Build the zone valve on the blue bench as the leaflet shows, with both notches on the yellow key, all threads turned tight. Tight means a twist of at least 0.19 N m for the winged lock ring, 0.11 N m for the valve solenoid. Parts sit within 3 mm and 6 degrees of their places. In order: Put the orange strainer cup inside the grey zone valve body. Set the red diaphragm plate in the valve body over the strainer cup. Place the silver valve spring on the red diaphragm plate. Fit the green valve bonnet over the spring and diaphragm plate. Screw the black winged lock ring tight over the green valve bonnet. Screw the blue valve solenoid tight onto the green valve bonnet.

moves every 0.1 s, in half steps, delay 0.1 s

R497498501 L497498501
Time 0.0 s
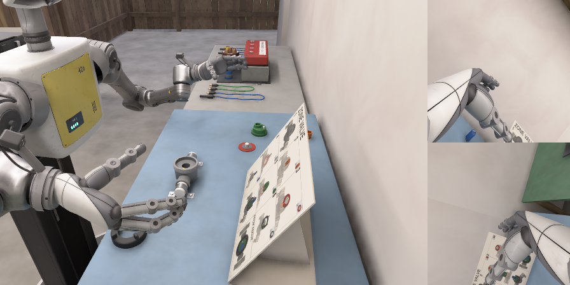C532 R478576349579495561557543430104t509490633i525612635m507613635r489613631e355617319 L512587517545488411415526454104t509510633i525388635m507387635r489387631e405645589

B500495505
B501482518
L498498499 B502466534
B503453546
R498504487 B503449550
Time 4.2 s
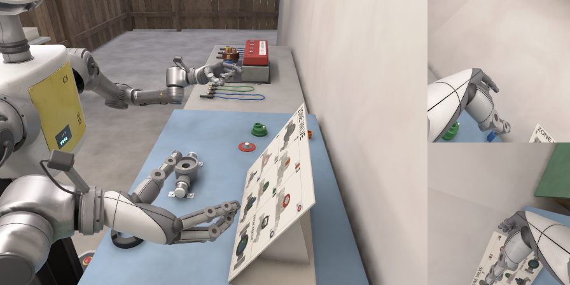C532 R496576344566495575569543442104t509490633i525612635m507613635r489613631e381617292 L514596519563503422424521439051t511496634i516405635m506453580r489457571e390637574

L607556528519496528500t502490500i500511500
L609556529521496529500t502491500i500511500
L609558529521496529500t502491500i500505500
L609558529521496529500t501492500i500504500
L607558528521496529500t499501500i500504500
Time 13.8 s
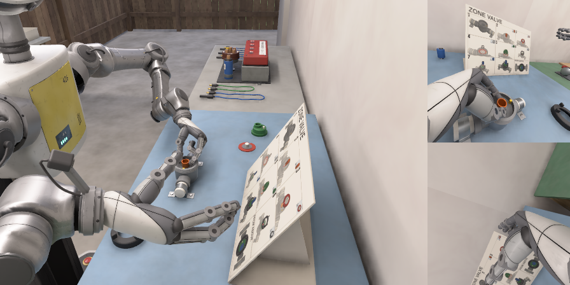C532 R496576344566495575569543442104t509490633i525612635m507613635r489613631e381617292 L477642456474564428406499533009t516467634i517432635m507452568r489453560e433596582

hold
Lt500495499i500505499
Lt500499500i500501500
Lt500501500i500499500
hold
Lt500501500i500499500
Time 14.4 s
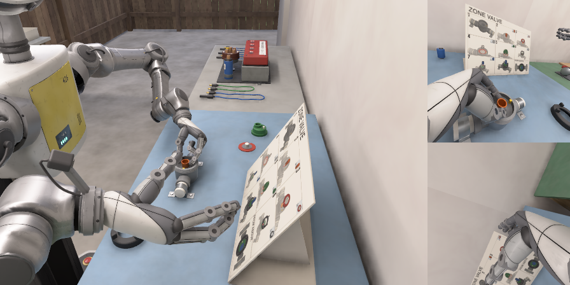C532 R496576344566495575569543442104t509490633i525612635m507613635r489613631e381617292 L476642456474564428406499533012t515469634i517430635m507452568r489453560e433596582

Lt500501500i500499500
Lt499503500i500497500
hold
Lm500501505r500502504
Lt500502500
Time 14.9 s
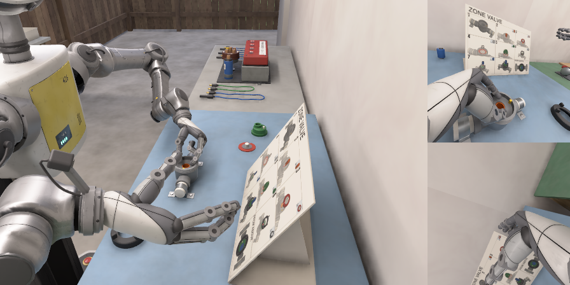C532 R496576344566495575569543442104t509490633i525612635m507613635r489613631e381617292 L476642456474564428406499533015t515471634i517427635m507452568r489453560e433596582

L499490502t500503500
L497474501
L501456507497506501500m500500502r500500502
L506440514494518503500t500499500m500501503r500501504
L511450522488528505500t500497500i500502500m500500507r500502507
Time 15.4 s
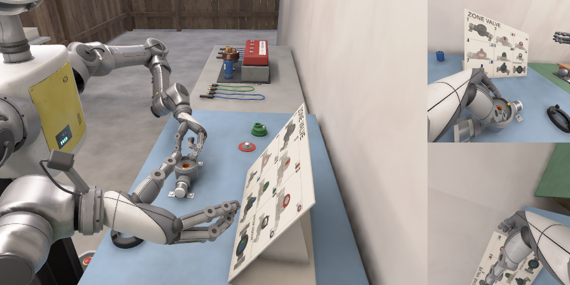C532 R496576344566495575569543442104t509490633i525612635m507613635r489613631e381617292 L477636457471563428407499536017t515473634i517427635m507453574r489455565e434592582

L515478526486532506500t500493499i500506499m500500504r500501504
L521500529485534508500t500499500i499501500m499499504r500500503e563382459
L521508532486536509500e568410450
L519514533488544509500e575442440
L517516536490560510500i500499500e594464419
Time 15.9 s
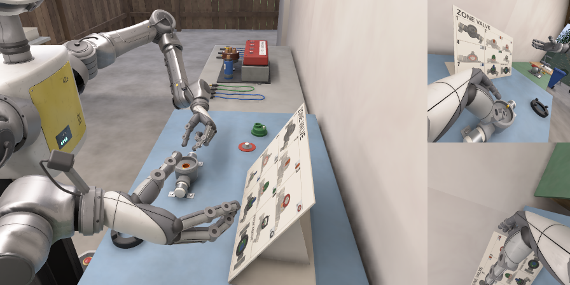C532 R496576344566495575569543442104t509490633i525612635m507613635r489613631e381617292 L480632463447551432421500562014t515470634i516428635m506453580r489456571e445564577

L518510539494578508500e604488404
L512502532501588503500e597504400
L507494522505588496500e583516404
L499490515506588489500e574508401
L493486512503588486500
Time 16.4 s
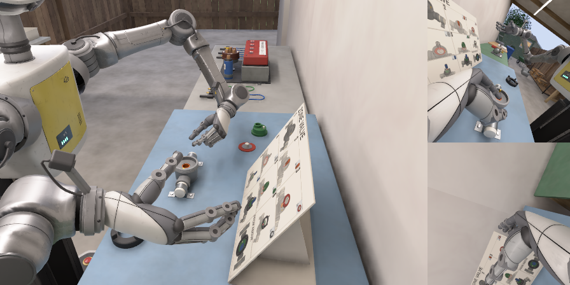C532 R497576344566495575569543442104t509490633i525612635m507613635r489613631e381617292 L483633473415549480477501597015t515471634i517427635m506453580r489456571e467561556

L492486511501588485500
L494486511499588486500
L496488512496588486500
L497490514495590488500
L500492516494590490500e529484404
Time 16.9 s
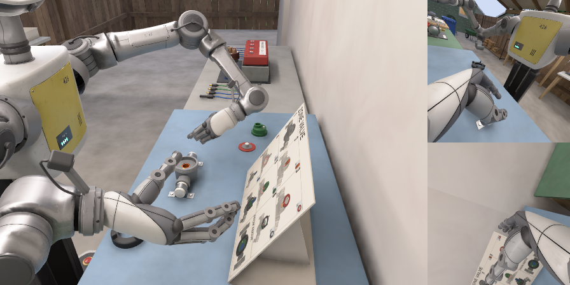C532 R496576344566495575569543442104t509490633i525612635m507613635r489613631e381617292 L482630478428559536544500590015t515471634i517427635m506453580r489456571e480558532

L506494514493588492500e522480408
L509498514493588496500e515478413
L512502516495588497500e510474414
L517504518495588497500e505470423
L521504520496588498500e500470436
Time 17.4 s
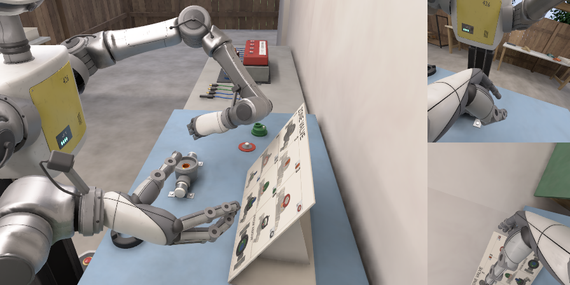C532 R496576344566495575569543442104t509490633i525612635m507613635r489613631e381617292 L486629484475565571594500534015t515471634i517427635m506453580r489456571e484552511

L525508520497590501500e497472446
L531510519500590500500e494472452
L534512521500588500500e493470462
L538512523500588500500e491466475
L537512524500590500500e490468493
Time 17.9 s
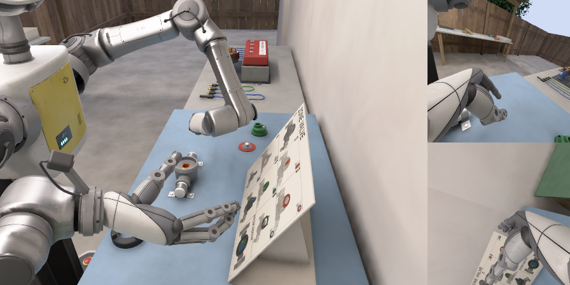C532 R496576344566495575569543442104t509490633i525612635m507613635r489613631e381617292 L497631490536566566588500452015t515471634i517427635m506453580r489456571e483543499

L539516525500588500500e493478510
L543524525497580501500e493484517
L548534526497568501500
L546542520500546500500
L537542515500526500500
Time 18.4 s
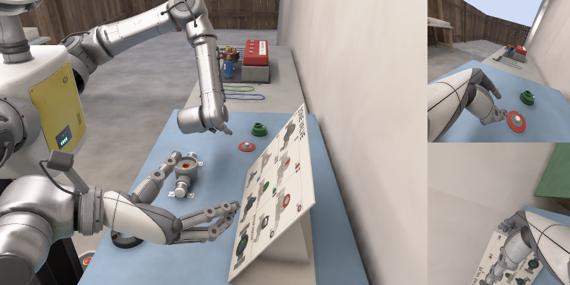C532 R496576344566495575569543442104t509490633i525612635m507613635r489613631e381617292 L509636495568566532542500409015t515471634i517427635m506453580r489456571e481537501

L527534510
L513524505
L505512503
L502506501
hold
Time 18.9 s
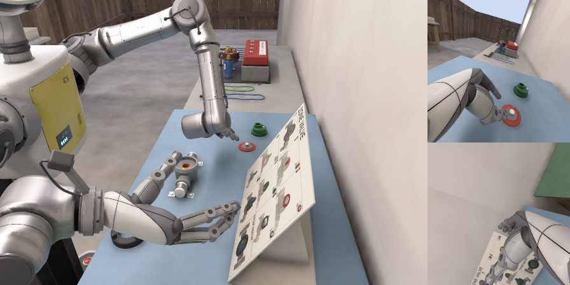C532 R496576344566495575569543442104t509490633i525612635m507613635r489613631e381617292 L516643497571566524532500405015t515471634i517427635m506453580r489456571e483541502

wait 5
L498500504
hold
hold
hold
L506508506
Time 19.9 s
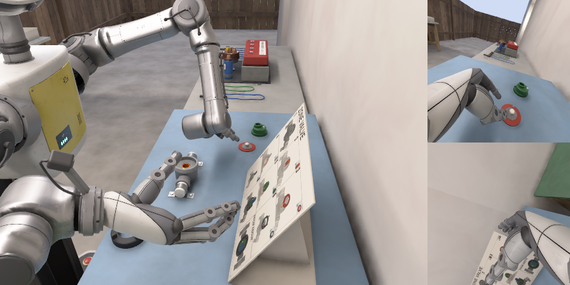C532 R496576344566495575569543442104t509490633i525612635m507613635r489613631e381617292 L516644497571566524532500405015t515471634i517427635m506453580r489456571e483542502

L516518509e508526515
L527528512e510542528
L535534514e510544524
L533534515
L528526511498502499500
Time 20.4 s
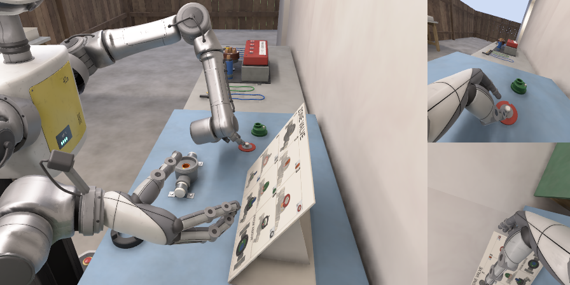C532 R496576344566495575569543442104t509490633i525612635m507613635r489613631e381617292 L523650499571567524532500405015t515471634i517427635m506453580r489456571e484549506

L520520509
L517516507
L509510505
hold
hold
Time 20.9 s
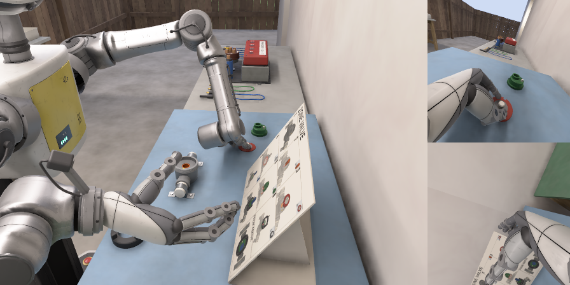C532 R496576344566495575569543442104t509490633i525612635m507613635r489613631e381617292 L527655500571566523531500405015t515471634i517427635m506453580r489456571e485554506

Lt501497500i500503500
Lt501495500i500507500
Li500505500
Lt500496500i500505500
L498498504t500499499i500503499
Lt500494498i501508498m500500498r500500498
Lt501489497i502512496m500500496r500500497
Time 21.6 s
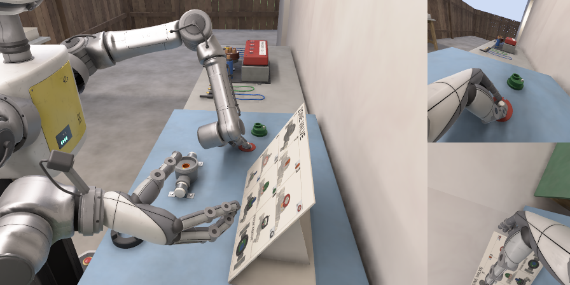C532 R496576344566495575569543442104t509490633i525612635m507613635r489613631e381617292 L527655500571566523531500405009t516468634i517433636m506453580r489456571e485554506

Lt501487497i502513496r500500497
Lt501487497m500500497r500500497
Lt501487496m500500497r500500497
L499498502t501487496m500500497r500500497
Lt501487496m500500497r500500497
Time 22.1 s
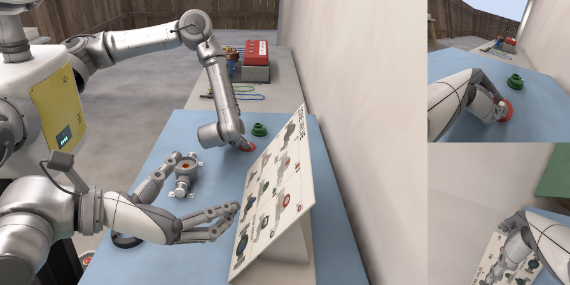C532 R496576344566495575569543442104t509490633i525612635m507613635r489613631e381617292 L528655500571566523531500405009t515468634i517433636m506452575r489456566e485553507

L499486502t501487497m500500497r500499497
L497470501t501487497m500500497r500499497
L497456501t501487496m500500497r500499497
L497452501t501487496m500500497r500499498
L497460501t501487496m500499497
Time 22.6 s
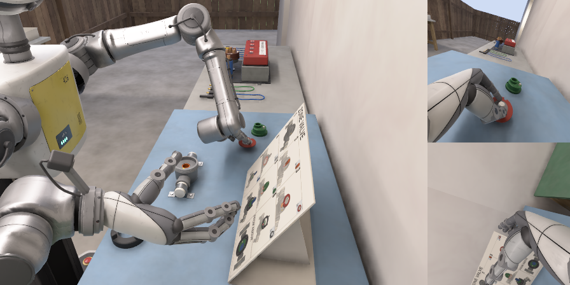C532 R496576344566495575569543442104t509490633i525612635m507613635r489613631e381617292 L528648500571566523531500405007t516466634i517435635m507452570r489455561e484549508

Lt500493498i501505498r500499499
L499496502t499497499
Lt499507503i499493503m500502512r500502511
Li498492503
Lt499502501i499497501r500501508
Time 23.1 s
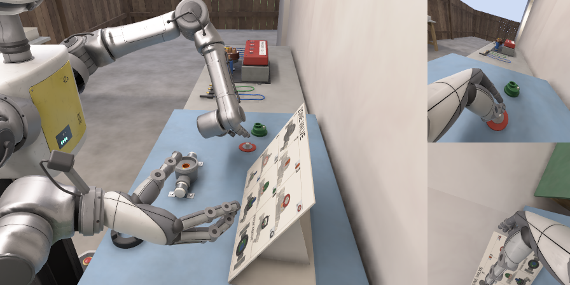C532 R496576344566495575569543442104t509490633i525612635m507613635r489613631e381617292 L528645500571566523531500405000t517460633i518440634m507453574r489456567e483545509

Lt500501501i499499501r500500502
Lt499504501i499494501
Lt499509501i499490501
Lt499508500
hold
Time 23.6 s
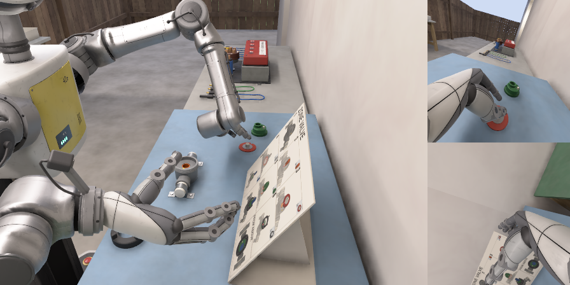C532 R496576344566495575569543442104t509490633i525612635m507613635r489613631e381617292 L528645500571566523531500405010t515468635i517431636m507453580r489456571e483546509

Li500498500
hold
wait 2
L499504502
L500518500
L500530500
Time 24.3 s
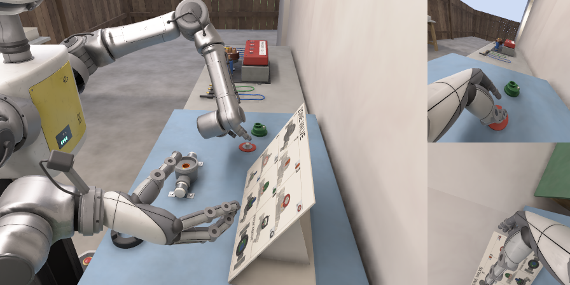C532 R496576344566495575569543442104t509490633i525612635m507613635r489613631e381617292 L528645500571566523531500405014t515471634i517428636m507453580r489456571e483546509

L500538500
L499536502500500500500
L497530501
L497518501
hold
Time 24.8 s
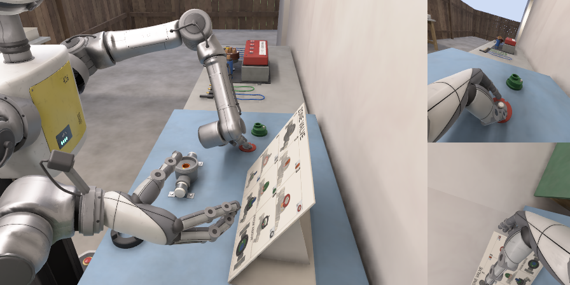C532 R496576344566495575569543442104t509490633i525612635m507613635r489613631e381617292 L528654500571567523531500405014t515471634i517428636m507453580r489456571e485553507

hold
Lt500498500i499503500
Lt501495500i500506500
Li500506500
Lt501495500i501507500
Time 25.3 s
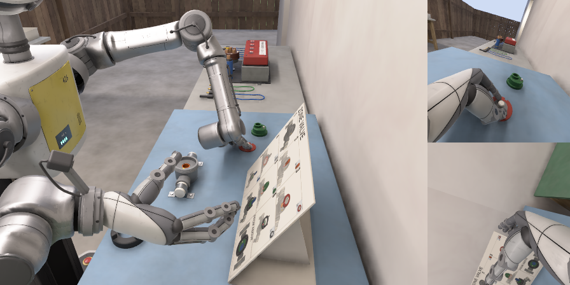C532 R496576344566495575569543442104t509490633i525612635m507613635r489613631e381617292 L528655500571566523531500405011t515470634i516431636m507453580r489456571e485554506

Lt501496500i500502499
Lt500499500i501505499
Lt500494498i501510497m500500499r500500499
Lt501489496i502516495m500500497r500500497
Lt501485495i503518494m500500496
L499500502t501485495r500500497
Lt501485496m500500497r500500497
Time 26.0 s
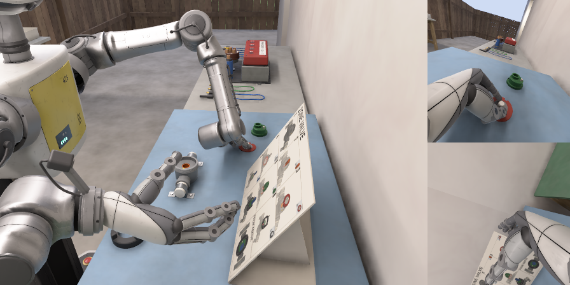C532 R496576344566495575569543442104t509490633i525612635m507613635r489613631e381617292 L528655500571566523531500405009t516468634i517433636m507453577r489456568e485554507

Lt501485496m500500497r500500497
Lt501485496m500500497r500500497
Lt501485496m500500497r500499497
L499498502t501485496m500500497r500499497
Lt501485496m500500497r500499497
Lt501485496m500500497r500499498
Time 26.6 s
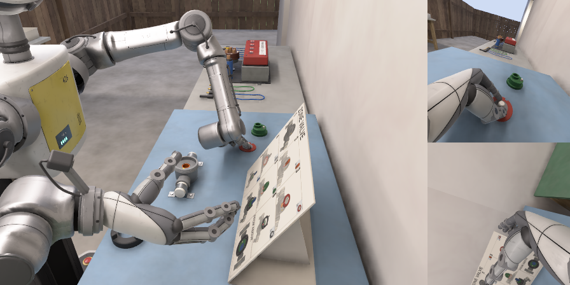C532 R496576344566495575569543442104t509490633i525612635m507613635r489613631e381617292 L528655500571566523531500405008t516467634i517433636m507453572r489455563e485554507

Lt501486496i502516495m500499497
Lt501491498i501512497r500499499
Lt501493498i501509497m500499500
Lt501493498m500500501r500500501
Lm500500502
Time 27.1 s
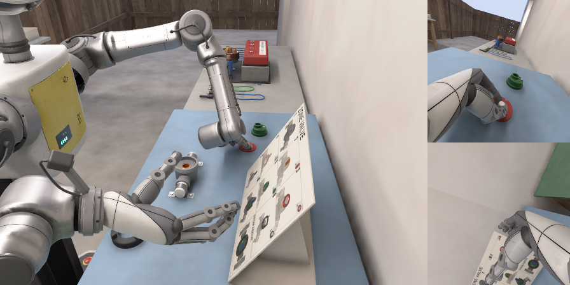C532 R496576344566495575569543442104t509490633i525612635m507613635r489613631e381617292 L528655500571566523531500405009t515468634i517433636m507452568r489454560e485554506

Lt501492498
L499496502
hold
hold
L496498503
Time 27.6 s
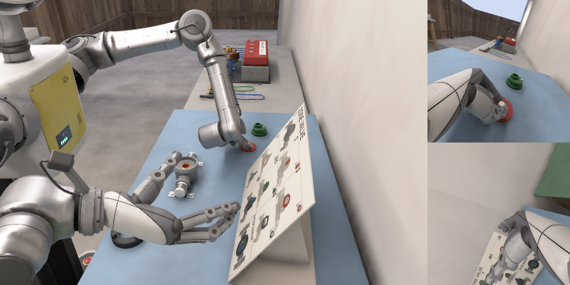C532 R496576344566495575569543442104t509490633i525612635m507613635r489613631e381617292 L528654500571567523531500405010t515468634i517434636m507452570r489454562e485554507

hold
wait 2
Lt501493498i501508498m500500502r500500502
Lt500496499i500503499m500499503r500501505
Lt500499500i499498500m500501507r500502507
Lt500501500i499496500m500501504r500502507
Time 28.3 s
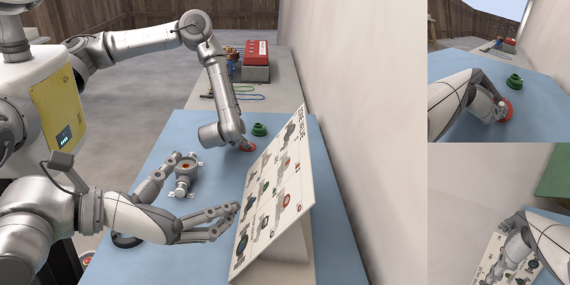C532 R496576344566495575569543442104t509490633i525612635m507613635r489613631e381617292 L528654500571566523531500405010t515468634i517433636m507452572r489455565e485554507

Li500496500m500500503
Lm500500502
Lr500500501
Lm499500502
Lt501496500i500505500m499500503
Lt501495500i500506500
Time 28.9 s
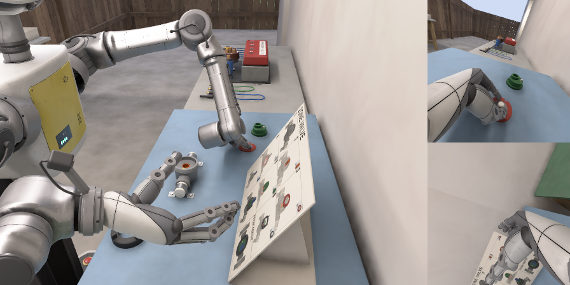C532 R496576344566495575569543442104t509490633i525612635m507613635r489613631e381617292 L528654500571566523531500405012t515469634i517429636m507453578r489457571e485554507

Lt501495500i500507500
Lt501496500
Lt500497499i500505498
Lt501492497i502510496m500500497r500500497
Lt501487496i502514495
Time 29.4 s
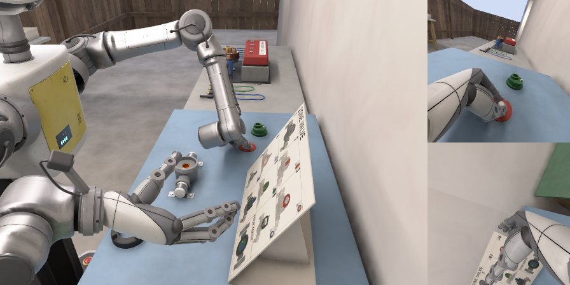C532 R496576344566495575569543442104t509490633i525612635m507613635r489613631e381617292 L528654500571566523531500405004t516465634i517436636m506453580r489457571e485554507

Lt501486496m500500497r500500497
Lt501486496m500500497r500500497
Lt501486496m500500497r500500497
Lt501486496m500500497r500500497
Lt501486496m500500497r500499497
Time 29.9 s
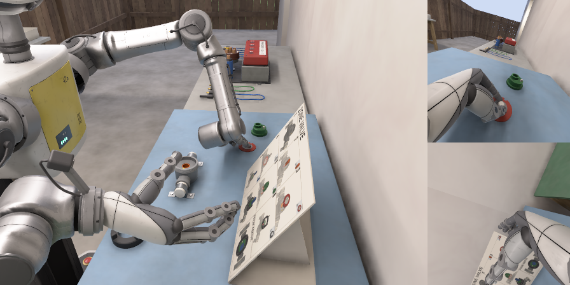C532 R496576344566495575569543442104t509490633i525612635m507613635r489613631e381617292 L528654500571567523531500405003t516464634i517437635m506452576r489457566e485554507

Lt501486496m500500497r500499497
L499494502t501487496m500500497r500499497
L499484502t501487496m500500497
L499470502t501487496m500500497r500499498
L497458501t501486496m500500497
L497458501t501486496m500500497r500498499
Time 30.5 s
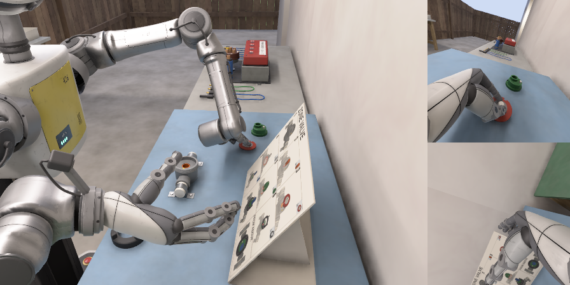C532 R496576344566495575569543442104t509490633i525612635m507613635r489613631e381617292 L528651500571566523531500405003t516464634i517437635m507452570r489455561e485551507

L497466501t501487496
L498480504t501487495
L498490504t501487495
L498496504t501487496
Lt501487496
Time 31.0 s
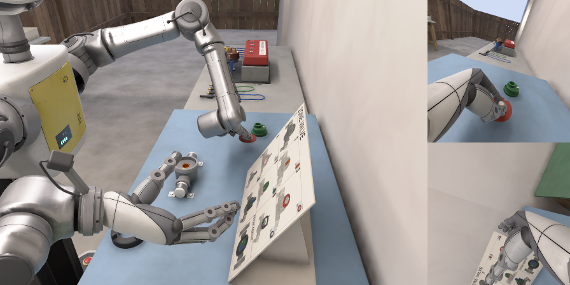C532 R496576344566495575569543442104t509490633i525612635m507613635r489613631e381617292 L528644500571567523531500405003t516464634i517437635m507452567r489453560e483546509

Lt501487496
L497498501t501486496
Lt501486496
L497490501500498500500t501486496
L492476502500494500500t501487496
L473466504500480500500t501487496
L447464506500456500500t501486496e498494495
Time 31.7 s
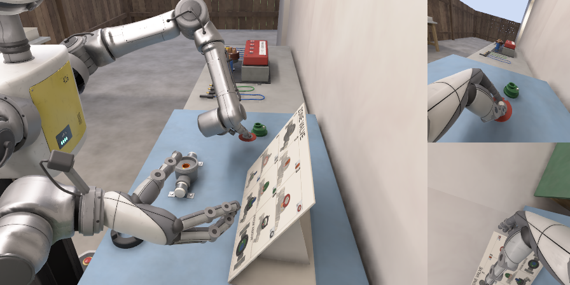C532 R496576344566495575569543442104t509490633i525612635m507613635r489613631e381617292 L528642500570567524533500406003t516464634i517437635m507452567r489453560e483544509

L424464507500434500500t501486496e500500496
L409464508499420502500t501486496e501508507
L404462510499412502500t501487496e501514523
L407464509499410502500t501487496e500516534
L417468498500410500500t501486496e500520534
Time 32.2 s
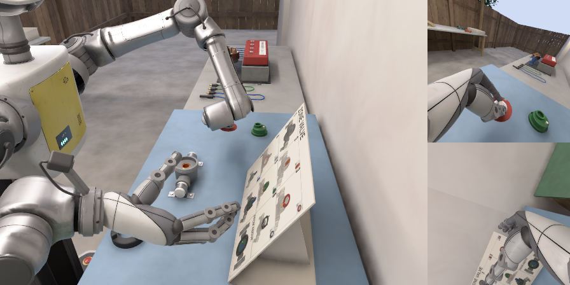C532 R496576344566495575569543442104t509490633i525612635m507613635r489613631e381617292 L508633503546567558578500438003t516464634i517437635m507452567r489453560e482544511

L431476485500408500500t501486496e501526532
L447484467500408500500t501486496
L463490451500408500500t501486495
L478498436502410501500t501487495
L491506425502410501500t501487495
